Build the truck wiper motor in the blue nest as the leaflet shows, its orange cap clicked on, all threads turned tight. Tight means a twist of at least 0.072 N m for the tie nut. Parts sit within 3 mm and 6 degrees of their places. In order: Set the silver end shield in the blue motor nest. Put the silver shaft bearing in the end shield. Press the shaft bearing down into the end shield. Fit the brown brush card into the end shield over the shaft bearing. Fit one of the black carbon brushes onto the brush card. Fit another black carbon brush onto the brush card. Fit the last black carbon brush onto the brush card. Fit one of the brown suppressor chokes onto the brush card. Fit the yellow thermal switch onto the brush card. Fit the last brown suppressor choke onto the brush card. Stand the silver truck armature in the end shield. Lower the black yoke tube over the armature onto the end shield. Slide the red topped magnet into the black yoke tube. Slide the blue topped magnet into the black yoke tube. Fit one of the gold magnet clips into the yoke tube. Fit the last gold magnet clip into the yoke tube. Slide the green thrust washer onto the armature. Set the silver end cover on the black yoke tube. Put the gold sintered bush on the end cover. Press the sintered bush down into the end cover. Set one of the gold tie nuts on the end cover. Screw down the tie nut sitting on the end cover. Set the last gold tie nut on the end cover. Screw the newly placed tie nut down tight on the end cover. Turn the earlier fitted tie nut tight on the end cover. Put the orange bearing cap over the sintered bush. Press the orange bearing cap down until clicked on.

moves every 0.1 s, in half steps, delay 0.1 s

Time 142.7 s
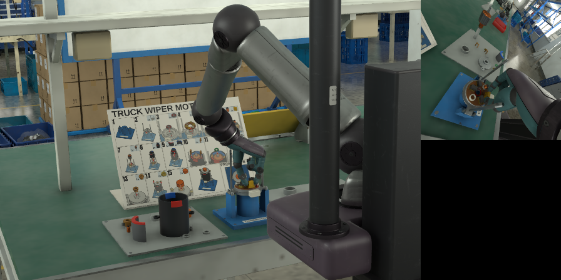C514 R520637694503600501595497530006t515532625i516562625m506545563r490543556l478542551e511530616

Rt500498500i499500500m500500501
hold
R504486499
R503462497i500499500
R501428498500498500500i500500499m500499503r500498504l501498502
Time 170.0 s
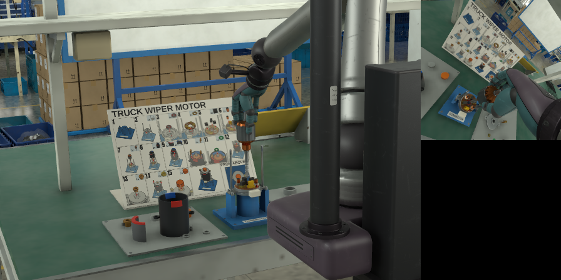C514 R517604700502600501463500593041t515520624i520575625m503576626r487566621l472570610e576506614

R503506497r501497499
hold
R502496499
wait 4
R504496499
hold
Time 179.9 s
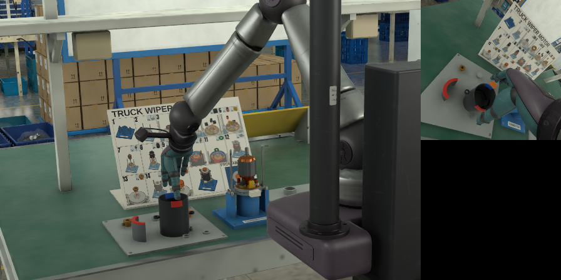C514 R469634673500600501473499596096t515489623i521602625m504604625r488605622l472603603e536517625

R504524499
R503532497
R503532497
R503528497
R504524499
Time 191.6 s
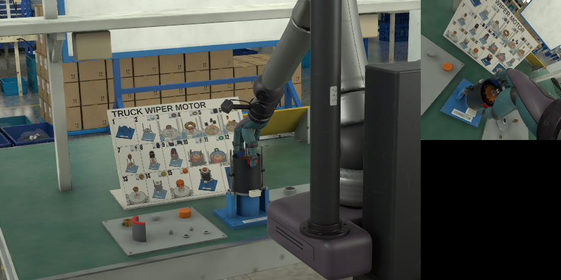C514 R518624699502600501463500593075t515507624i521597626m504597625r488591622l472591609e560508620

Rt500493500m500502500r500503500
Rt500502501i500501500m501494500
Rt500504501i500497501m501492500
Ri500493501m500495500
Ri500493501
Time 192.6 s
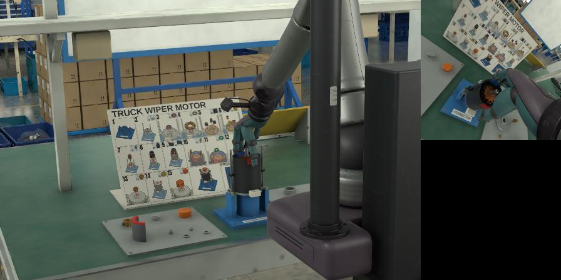C514 R518622699502600501464500593086t515496625i521597626m504598625r488598622l473597606e561508619

R502480499
hold
hold
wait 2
Rt500499500i499501500m500494499r500498500
Rt500497500i497504500m500472492r500481498l500494502
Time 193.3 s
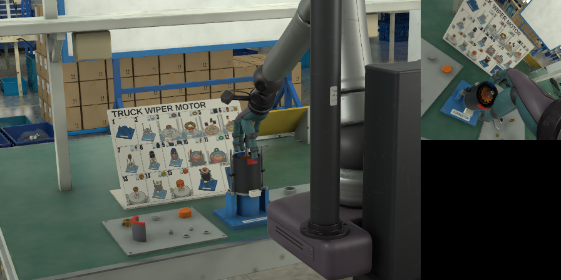C514 R518618699502600501463500593086t515496625i521597626m504598625r488598622l473597606e564507617

Rt500494499i496507499m501452471r501455483l504465501
Rt500493498i495506498m502458456r502449458l507445481
Rt500495499m501478464r502467450l505454455
Rm501494483r501489469l501483457
Rm501498493l500499477
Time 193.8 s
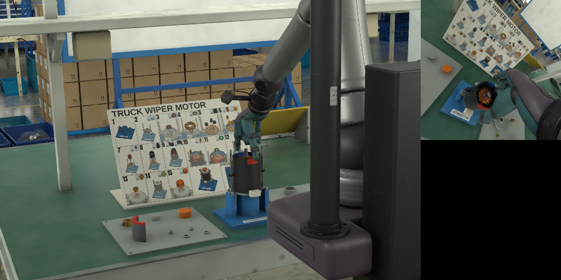C514 R518618699502600501464500593071t515488623i516604624m505545583r489541581l479539586e564507617

Rm500500495r500500498l500501492
R501496498t500505501i500495501r500500495l501500496
R501484498t500516501i500488501
R499472498501502502500t500515501i500488501
R488462495501508502500t500512500i500491499
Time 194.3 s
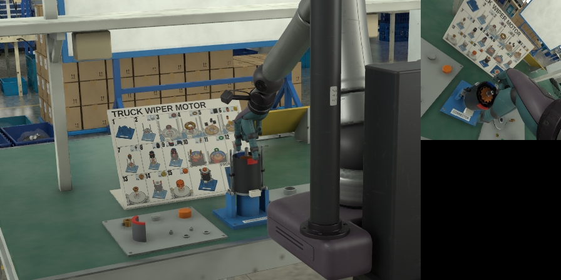C514 R518618698502600501463500593061t515495624i515598626m506544574r490540567l479539560e564507617

R474460486501516502500t500512500i500490500
R454470475500528500500t500513500i500489500
R437480467500538500500t500512500i500488500e447496473
R424492463502544499500t500510500i500489500e440502485
R419500462504548501500t500509500i500488500
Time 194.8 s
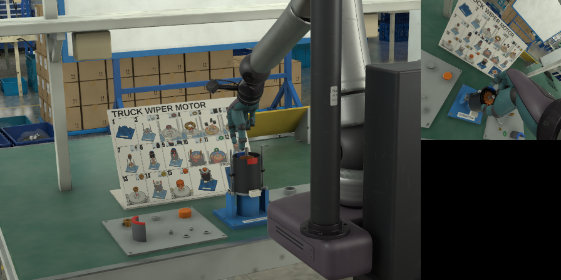C514 R511611695501600500478500598031t515516624i515579626m506544574r490540566l479539560e559505611

R419510460504550501500t500509500i500492500
R419516460504552501500t500502500i500494500
R419522460502552501500t500503500i500496500
R418526458502550499500t500505498i500492498l500500499
R419528460502550499500t502521494i503479493m500500497r500501498l500501498
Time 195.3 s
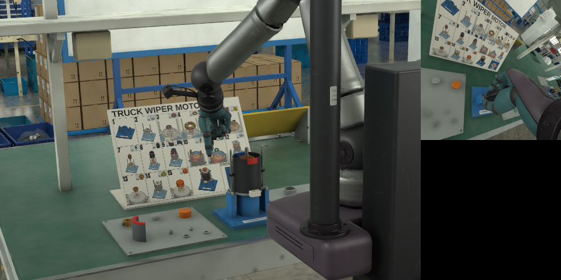C514 R492613686501600502516498599015t515525625i515567626m506544574r490540566l479539560e544508611

R421530459502548499500t500505499i500494499m501500500r500501500l500501500
R421532459502548499500t501511497i502490497m500500498r500501498l500500499
R423536461502548499500t499490503i498512503m500500502r500500501l500500501
R423538461502546499500
R424540463502546499500i498511503
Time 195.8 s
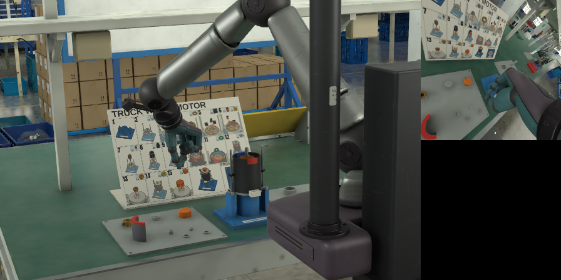C514 R474620677503600503552496585000t516538622i517554623m506544573r490541565l478539559e524519615

R426540462502546499500e417580516
R426542464502546499500
R428546463502544499500
R432550464502540499500
R440550469502536499500
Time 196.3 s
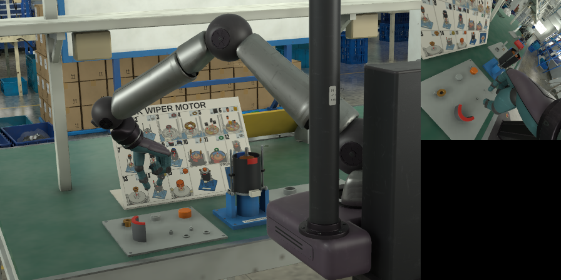C514 R456630669505600503579494561011t515528624i515565626m506544575r490540566l478540559e505537617

R452548476500530500500
R466546482500522500500
R480544489500514500500
R492536494
R499526496
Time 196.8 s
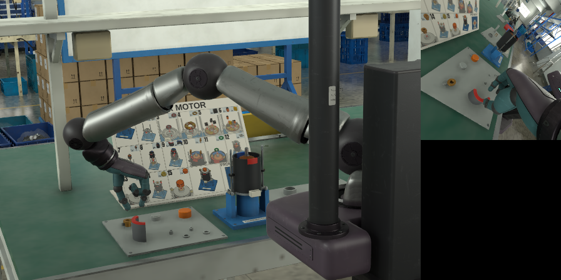C514 R446641664507600503590493542011t515528624i515565626m506544575r490540566l478540559e494556618

R502514499
hold
hold
hold
hold
R501510498
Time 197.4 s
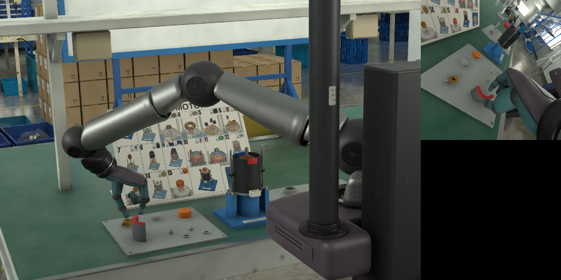C514 R445645663507600503591493542011t515528624i515565626m506544575r490540566l478540559e493559618

R499524498500498500500
R499532498
R502530499
hold
R504506499
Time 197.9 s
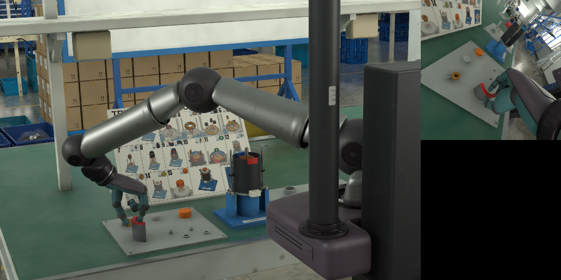C514 R445650663507600503590493543011t515528624i515565626m506544575r490540566l478540559e492562618

hold
Rt500505500i501494500
hold
Rt500505500i500494500
Rt500504500i500494500
Rt500504500i501494500
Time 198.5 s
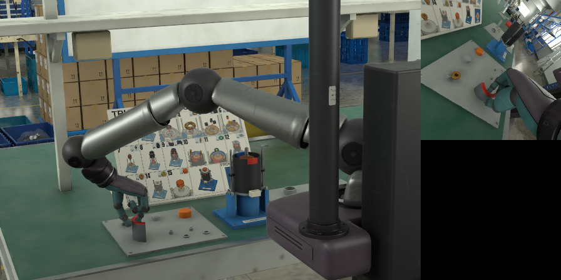C514 R445651663507600503590493543004t515533624i516559626m506544575r490540566l478540559e492562618

Rt500504500i501498500
Rt500501500i500498499
Rt500506498i501491497m500500499r500500499l501500499
Rt501512495i502484494m500500497r500500497l501500498
Rt501517494i503481493l501500497
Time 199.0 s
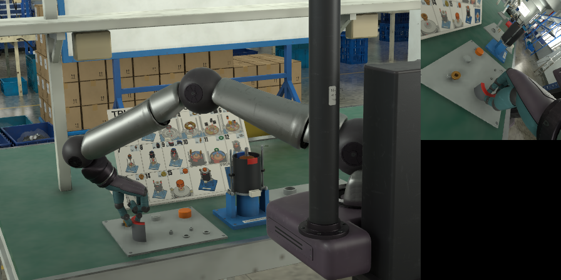C514 R445651663507600503590493543000t515536625i516556626m506544574r490540566l478539559e492562618

Rt502517494m500500497r500500497
Rm500500497r500500497l501500498
Rm500500497l501500498
R502492499m500500497r500500497l500500498
R502484499
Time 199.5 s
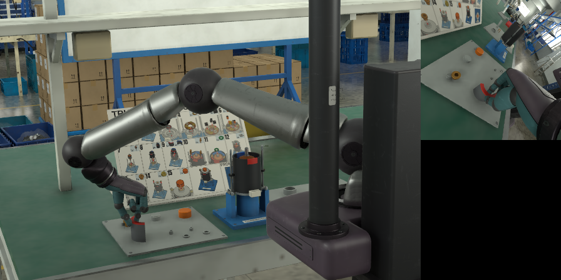C514 R445651663507600503590493543000t515536624i516554626m506544569r490540561l479540555e492562618

R502474499m500500497r500501497l500500498
R504466499
R504462499m500500497r500501498l500501498
R504466499
R501478498
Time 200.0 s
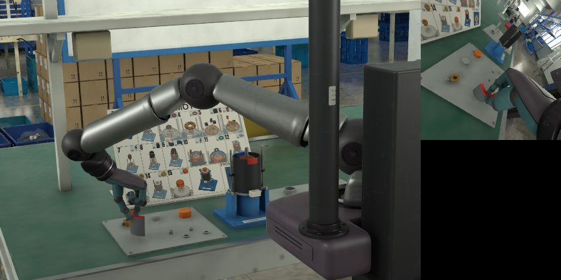C514 R445646663506600503590493543000t515536624i516554626m506544565r490541558l479540552e493559618

R501490498m500501498r500501499l500501499
hold
hold
R516476504500494500500
R529454509500486500500e528444503
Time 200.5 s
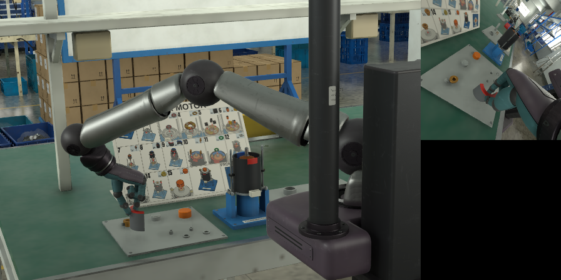C514 R445644663507600503590493543000t515536624i516554626m506545563r490542556l478541551e493558617

R553430519500472500500
R575422525500460500500
R592418533500452500500
R601420537502448499500
R605424538502444499500
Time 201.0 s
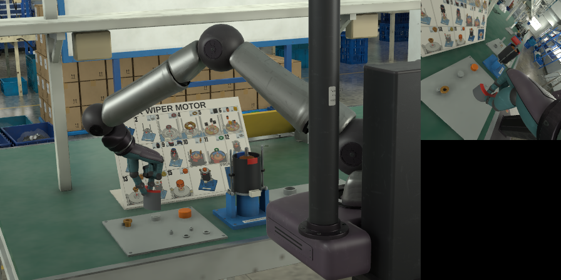C514 R457630668506600504578493562000t515536624i516554626m506545562r490542556l478541551e505537617

R607428537501442498500
R610432539501442498500
R610436539501442498500
R610440539500442500500
R610442539500442500500
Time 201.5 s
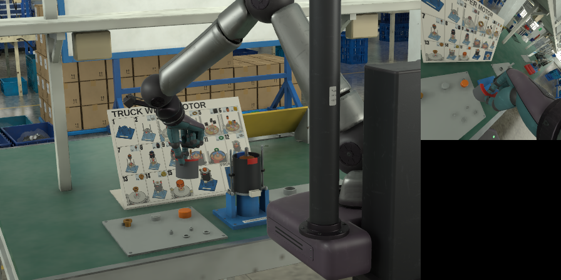C514 R480615678504600507544492590000t515536624i516554626m506545562r490542556l478541551e530514611

R610444539502444499500
R608448539502444499500
R605454538502444499500t504517494i503484493r499501499
R603460537501444502500
R592470533501450502500
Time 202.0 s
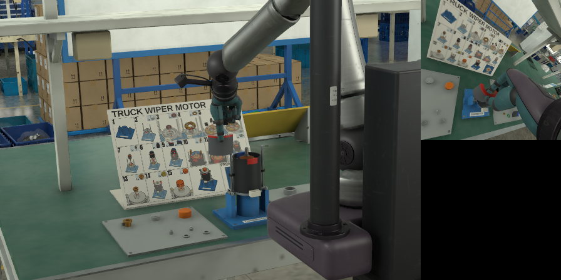C514 R504603687501600508501492600000t515536624i517554626m506545562r490542556l478541551e555503601

R580480528502458501500
R560498523504468499500
R542518516504478499500
R523534508502486499500
R511540501
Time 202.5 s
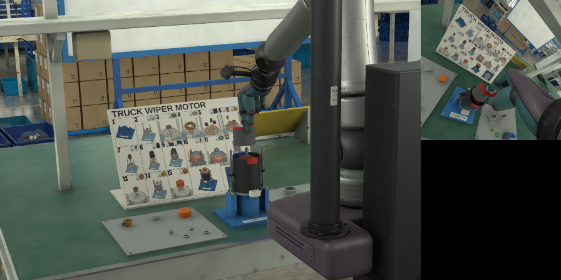C514 R520601694497600509471490595000t516537624i518554626m506545562r490543556l478542551e564502598

R504532499
R501518498
R501506498
hold
hold
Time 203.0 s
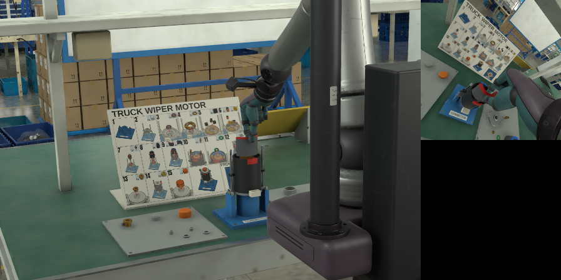C514 R521607694497600509468490594000t516537624i518554626m506545562r490543556l478542551e563502602

hold
R506504498503506497500
R506508498505510497500
R503506497505510497500
hold
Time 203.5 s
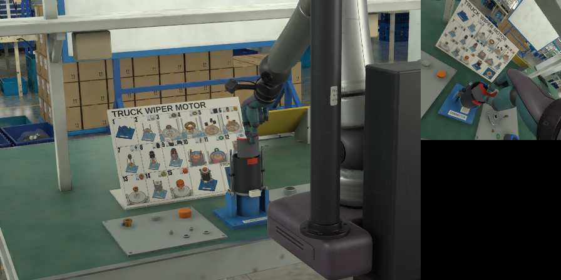C514 R521608694499599511471489595000t516537624i518554626m506545562r490543556l478542551e560502601

R504496499502502499500
Rt504517493
hold
R501498498
hold
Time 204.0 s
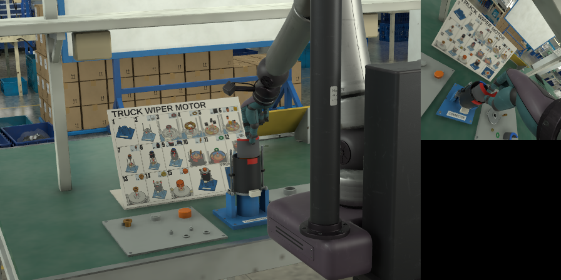C514 R522608694500599512473488596000t517537624i518554626m506545562r490543556l478542551e558503600

hold
hold
hold
R503502497504494501500
R503506495507490502500
R502508493505490503500
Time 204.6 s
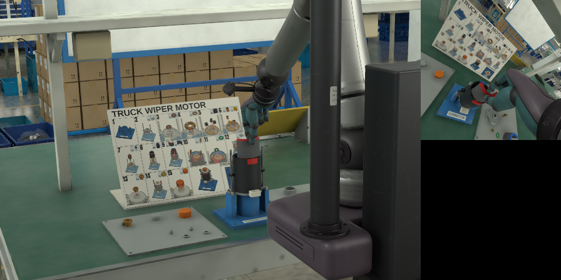C514 R521608694500599513472487595000t517537624i518554626m506545562r490543556l478542551e557503600

R502508493
R505508495
R503510495
R503510497
R501510498502500499500
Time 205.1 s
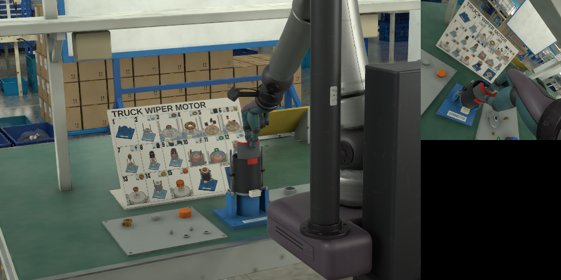C514 R522611693498599515468485594000t517537624i518554626m506545562r490543556l478542551e555503600

hold
hold
hold
hold
hold
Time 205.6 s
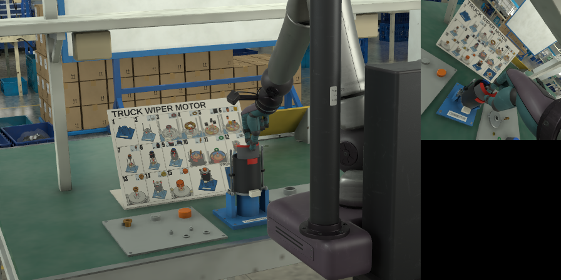C514 R522612693498599516468485593000t517537624i518554626m506545562r490543556l478542551e551504600

hold
hold
hold
R501500498t503516495i501482493
hold
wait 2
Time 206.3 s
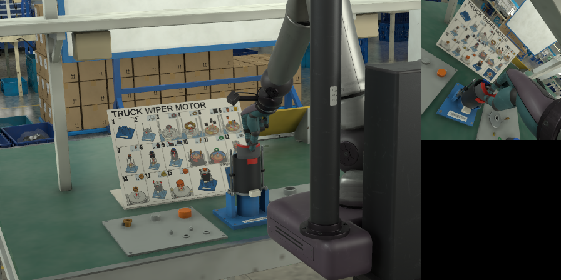C514 R521613693498599516468485593000t517537624i516554626m506545562r490543556l478542551e551504600

R504508499
R504516499e471508506
R503520497e464510505
R501516498e468508504
R503512497e474508505
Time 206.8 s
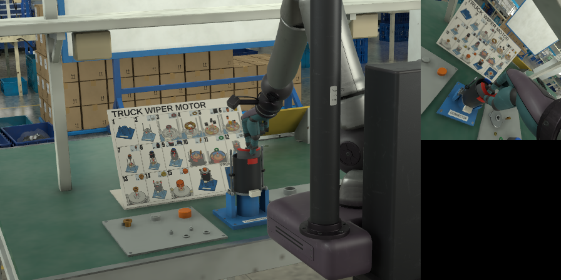C514 R521616693498599516468485593000t517536624i516554626m506545562r490543556l478542551e547505600

R504510499e480508503
Re486506502
hold
R502502499
hold
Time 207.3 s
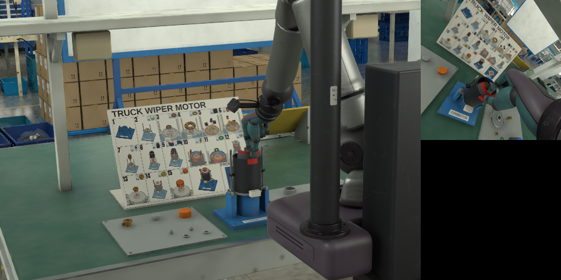C514 R522617693498599516468484593000t517536624i516554626m506545562r490543556l478542551e543506601

hold
R501498498
R503494497
R503492497500494500500
R506490498500490500500t502517494i503483493
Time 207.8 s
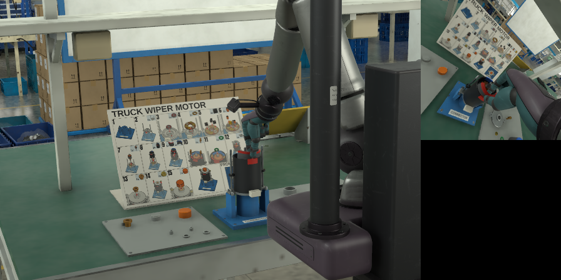C514 R522617693498599516468485593000t517537624i516554626m506545562r490543556l478542551e543506601

R506492500500490500500
hold
hold
hold
hold
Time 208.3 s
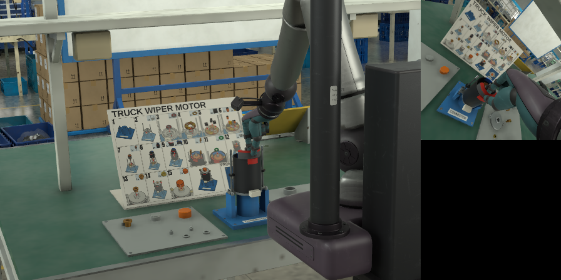C514 R522616693498599515463485592000t517537624i518554626m506545562r490543556l478542551e548505602

R501500496498500499500
R501498496494498493500
R500494500494498491500
R501492502494498491500
R500492500496498493500
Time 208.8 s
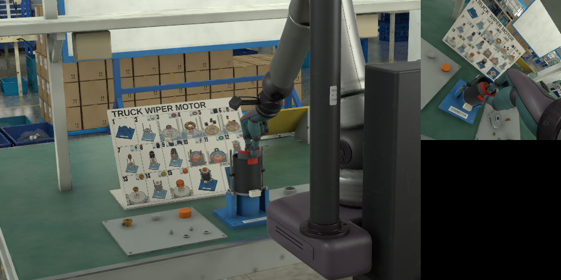C514 R522616693501599512462489592000t517537624i518554626m506545562r490543556l478542551e553504604

R501498498
R499504496e509502510
R499508498e498504509
R501508498e496502507
Re495502503
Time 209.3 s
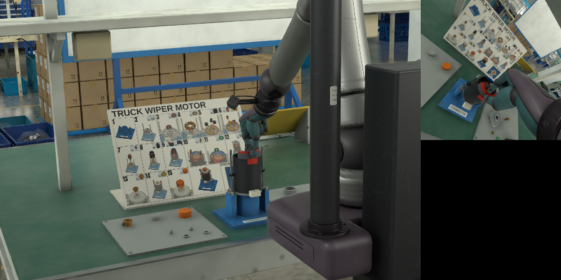C514 R522616693504599511461492592000t517537624i518554626m506545562r490543556l478542551e560504608

R501500498
hold
hold
hold
R501500498
R501502498t501512496i501486495
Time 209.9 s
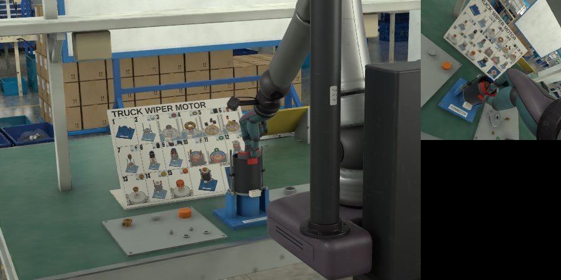C514 R522617693504599511461491592000t517537624i518554626m506545562r490543556l478542551e559504608

Rt500504499i500495499
Rt500499500i500501500
Rt500497500i500503500
Rt500495500i500505500
Rt499495500i499508499m500499505r500498504l501499504
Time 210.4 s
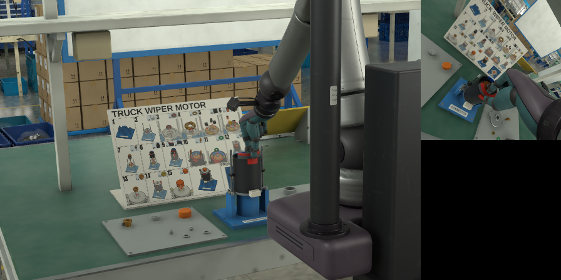C514 R522617693504599511461492591001t517535625i517555627m506545562r490543556l478542551e559504608

Rt499498500i499508498m500499506r500499503l500499503
Rt499501500i499504498m500500506r500498506l501498506
Ri499501500m500498504r500499504l500500503
Rm500499504l500500503
Rt499501500i499499500m500499503r500500502l500500502
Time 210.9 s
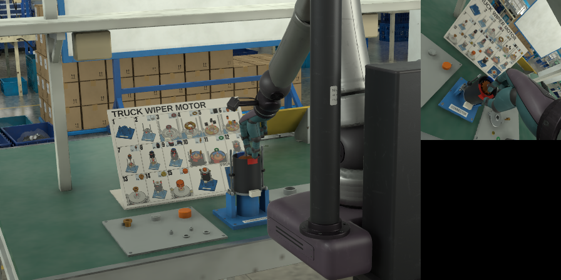C514 R522617693504599511461492592006t516532625i516562625m506543570r490540562l478540557e559504608

Rm500500502r500500502
Rm500501502r500500502l501500501
Rr500500502l501500501
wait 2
R502494499
R504486499t500495500i500504500
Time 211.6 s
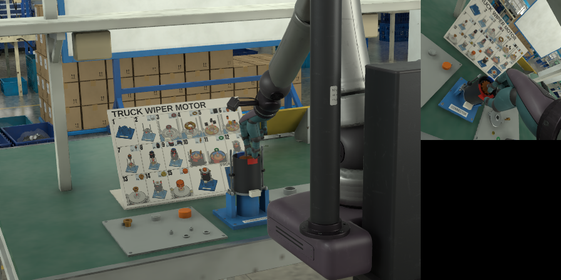C514 R522617693504599511461492592004t515533625i515561625m506544574r490540566l479540559e559504608

R508474500
R517464502
R544470509499496498500
R575484517499492496500e560500498
R602504524501490496500e570506512
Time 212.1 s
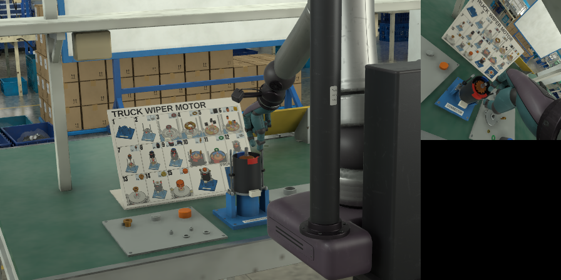C514 R526612694505599511460492591011t515528625i516565625m506544574r490540566l479540559e567503607

R615520529501488496500e583514525
R622532531501488496500
R627538532503488495500
R629544532503488495500
R628548530503488495500
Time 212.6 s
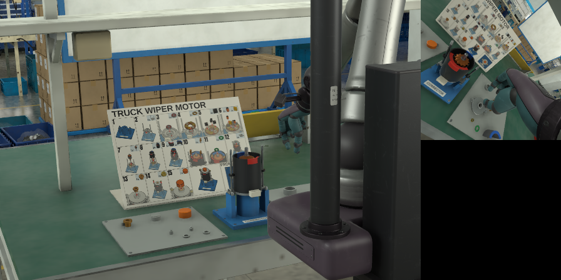C514 R552618701507599512451493587011t515528625i516565625m506544574r490540566l479540559e586507612

R624552531503488497500
R622558529503490497500
R617562529503490495500
R613566528503490495500
R599568523501490496500
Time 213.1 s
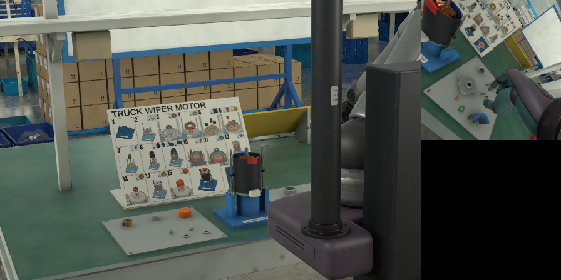C514 R579630709509599514443493582011t515528625i516565625m506544574r490540566l479540559e617523618

R581568518501492498500
R555558510501494498500
R531546506
R511528501
R502514499
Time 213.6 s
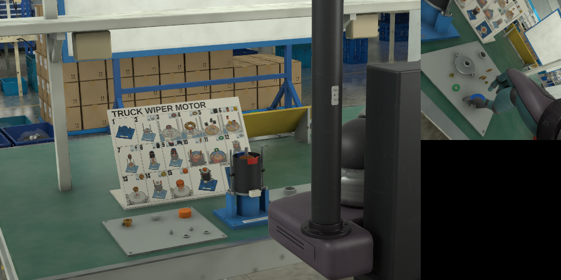C514 R594644713510598516439493579011t515528625i516565625m506544574r490540566l479540559e634541619

hold
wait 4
R497498497
R495498497
hold
hold
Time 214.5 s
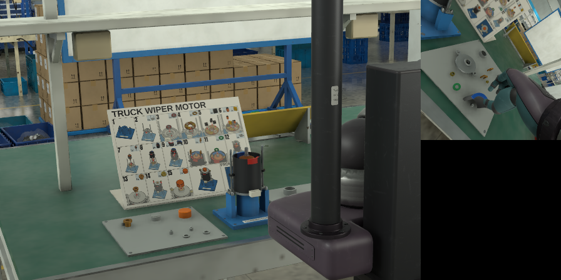C514 R593645713510598516439493579011t515528625i516565625m506544574r490540566l479540559e634541620

hold
R497512497500496500500
R497524497500494500500
R497532497
R499528498
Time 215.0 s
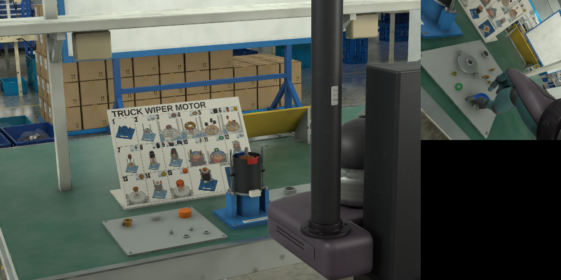C514 R593648713509598516438493578011t515528625i516565625m506544574r490540566l479540559e635543621

R499518498
hold
hold
Rt500507500i500495500
hold
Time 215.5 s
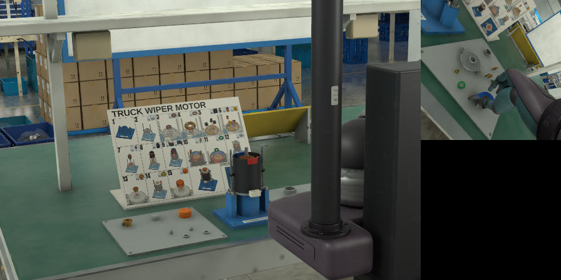C514 R593651713509598516437493578011t515528625i516565625m506544574r490540566l479540559e635546622

Rt500506500i500495500
Rt500506500i500495500
Rt500505500i501495500
Rt500501500i501494500
Rt500504499i500496499
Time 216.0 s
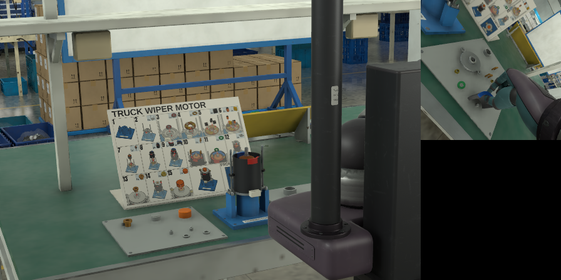C514 R593651713509598516437493578000t515537625i516557626m506544574r490540566l479540559e635545622

Rt501511496i501491496m500500499r500500499l500500499
Rt502518493i503486494m500500497r500500497l500500497
R498492499t502519493i503484493l501500497
R498484499i503483493m500500497r500500497
R499472498m500500497r500500497l501501498
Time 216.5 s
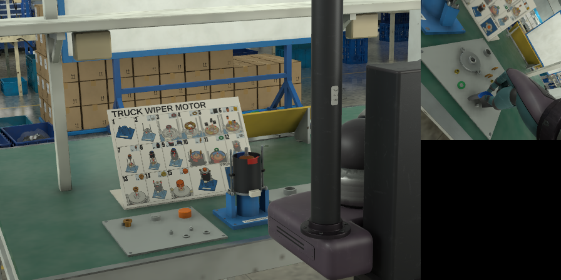C514 R593651713509598516437494578000t515539624i517556625m506544571r490540563l479540557e635545622

R499466498m500500497l500500498
R499464498m500500497r500500497l500500498
R499468496
Rm500500497r500501497l500501498
R499490496
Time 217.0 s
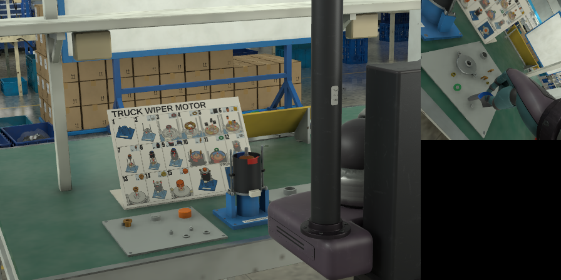C514 R593644713510598516437493578000t515539624i517556626m507544567r490540559l479540554e635543619

R498496499t503517493m500500497l500501498
hold
Rm500501498r500501499l500501499
R498494499
R493478498e500494492
